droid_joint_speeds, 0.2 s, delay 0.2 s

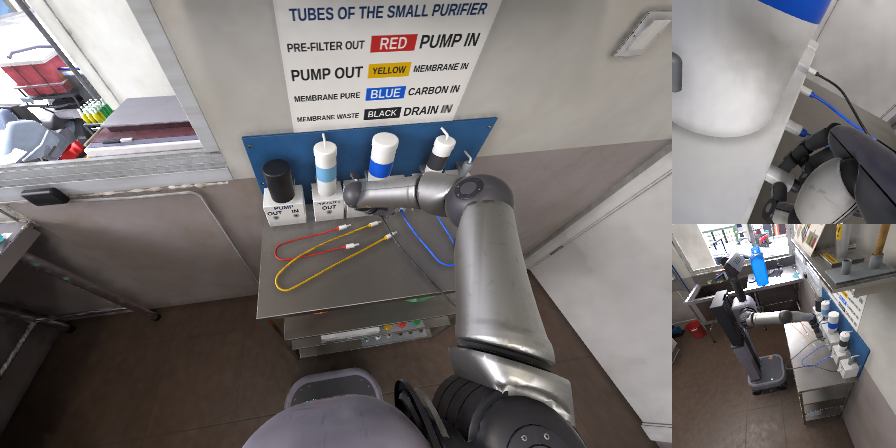R joints 103 25 44 78 74 77 -17, 595 -229 37, 38 -5 -92, -13 -99 0, 2, tips 12 28 90, 15 48 92, 5 38 52, -8 37 46. Torso joints 722. Base. Head -8 52. Camera 121 -13 608, 61 -8 -79, -14 -99 0

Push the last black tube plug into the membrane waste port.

[0.06, 0.08, -0.03, 0.15, -0.06, -0.04, 0.00, 1.00, 0.000, 0.000, 0.000, 0.000, 0.000, 0.000, 0.000, 0.000, 0.000, 0.000, 0.000, 0.000, 0.000, 0.002, 0.000, 0.00, 0.00, 0.00]
